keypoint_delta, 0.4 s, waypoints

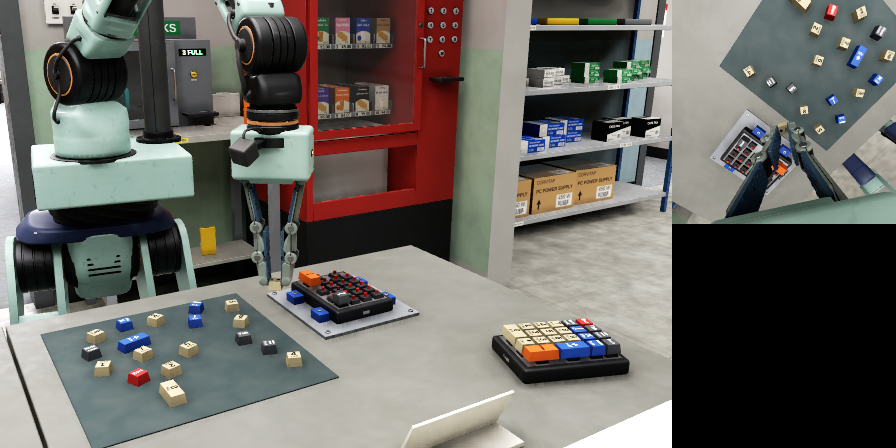R -77 308 841, 0 100 0, -100 0 7, 15. Camera 385, 0 28 96, 100 0 0

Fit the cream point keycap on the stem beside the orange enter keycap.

R540502568487499482512499518
